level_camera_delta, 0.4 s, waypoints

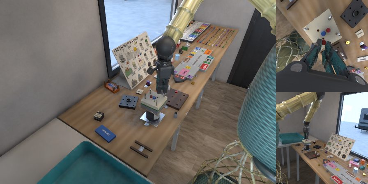R 120 541 702, 1 100 0, -12 0 99, 13. Base. Camera 744, 0 63 78, 100 0 0

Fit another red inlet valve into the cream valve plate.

R500524500500500501495 B500500500
